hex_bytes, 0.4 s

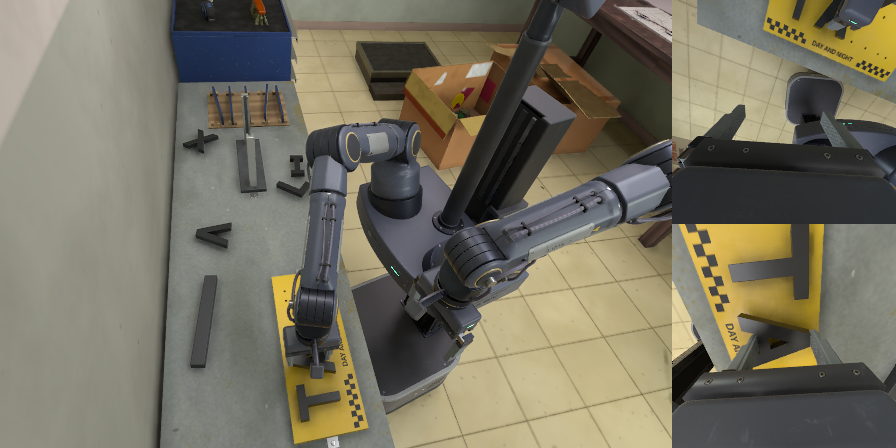R 34 877 366, 0 100 0, -98 0 -21, 71. L 252 679 351, 0 100 0, -46 0 89, 110. Base. Camera 919, 8 75 65, 99 -11 0

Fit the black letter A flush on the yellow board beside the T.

7FA7FE8A180080080077E800800800800800800000800800800
